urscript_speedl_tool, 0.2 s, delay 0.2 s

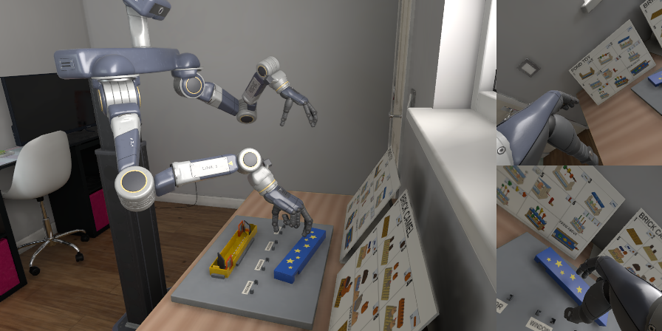R 97 483 890, 1 100 0, 95 -1 -32, 68, tips 15 5 125, 24 88 125, 6 88 126, -10 41 66, -21 39 60. L 173 252 1285, 0 100 0, -95 0 33, 96, tips 15 12 123, 21 -106 124, 4 -106 125, -13 -107 122, -28 -104 102. Base. Camera 579, -2 30 95, 100 5 0

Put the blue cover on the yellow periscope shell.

speedl(in_tool([-0.018, 0.060, 0.060, 0.03, -0.01, 0.34]), a=5) # right
rq_move(76) # right
set_thumb([0.000, 0.000, 0.000]) # right
set_index([0.000, 0.000, 0.000]) # right
set_middle([0.000, 0.000, 0.000]) # right
set_ring([0.000, 0.000, 0.000]) # right
set_little([0.000, 0.000, 0.000]) # right
speedl(in_tool([-0.002, 0.000, 0.001, 0.00, 0.00, 0.00]), a=5) # left
rq_move(0) # left
set_thumb([0.000, 0.000, 0.000]) # left
set_index([0.000, 0.000, 0.000]) # left
set_middle([0.000, 0.000, 0.000]) # left
set_ring([0.000, 0.000, 0.000]) # left
set_little([0.000, 0.000, 0.000]) # left
set_base([0.000, 0.000, 0.00])
